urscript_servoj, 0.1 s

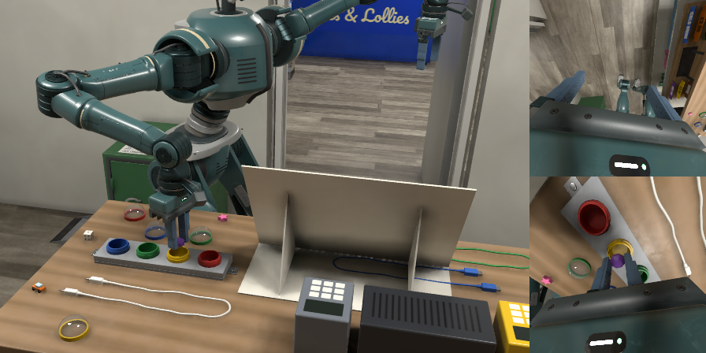R joints 90 111 -105 119 -97 77 11, 247 -501 839, 0 0 -100, -5 -100 0, 24. L joints 126 45 -113 81 -66 98 -147, 500 290 1095, 0 0 -100, 0 -100 0, 110. Torso joints 347. Base. Camera 955 -1286 1492, -48 76 -43, 85 53 1
servoj([1.5744, 1.9397, -1.8340, 2.0754, -1.7016, 1.3486, 0.1980]) # right
rq_move(199) # right
servoj([2.2069, 0.7869, -1.9685, 1.4212, -1.1514, 1.7091, -2.5655]) # left
rq_move(0) # left
set_torso([0.347])
set_base([0.000, 0.000, 0.0000])

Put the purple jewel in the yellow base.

servoj([1.5687, 1.9326, -1.8459, 2.0577, -1.7040, 1.3305, 0.1883]) # right
rq_move(203) # right
